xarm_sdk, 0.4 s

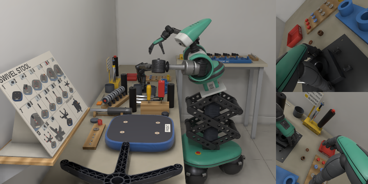R 426 -265 283, 0 0 -100, 100 0 0, 96, tips 15 -12 123, 21 106 124, 4 106 125, -13 107 122, -28 104 102. L 533 -106 33, 1 -1 -100, 0 100 -1, 96, tips 15 9 124, 21 -103 125, 4 -103 125, -12 -104 122, -28 -102 103. Base. Camera 335 2234 777, 10 -94 -32, -100 -10 -2
right.set_servo_cartesian([425.9, -265.3, 283.3, -180.0, 0.0, 90.0])
right.set_gripper_position(850)
right.move_thumb(14.9, -12.0, 123.1)
right.move_index(21.1, 105.6, 124.2)
right.move_middle(3.9, 106.3, 125.3)
right.move_ring(-12.6, 106.7, 121.6)
right.move_little(-28.2, 104.3, 102.2)
left.set_servo_cartesian([533.1, -105.8, 32.9, -179.2, 0.3, 179.8])
left.set_gripper_position(850)
left.move_thumb(15.0, 9.4, 123.9)
left.move_index(21.1, -103.3, 125.0)
left.move_middle(4.1, -103.3, 125.2)
left.move_ring(-12.4, -103.9, 121.6)
left.move_little(-28.0, -102.4, 103.2)
base.move(0.0, 0.0, 0.0)

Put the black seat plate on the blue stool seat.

right.set_servo_cartesian([425.7, -265.2, 283.6, -180.0, 0.0, 90.0])
left.set_servo_cartesian([532.6, -106.0, 30.8, -179.2, 0.3, 179.8])
left.set_gripper_position(783)
left.move_thumb(14.9, 8.0, 123.9)
left.move_index(21.0, -94.6, 125.4)
left.move_middle(4.1, -95.7, 125.2)
left.move_ring(-12.4, -96.2, 121.6)
left.move_little(-28.0, -101.4, 104.2)
base.move(0.0, 0.1, 0.0)
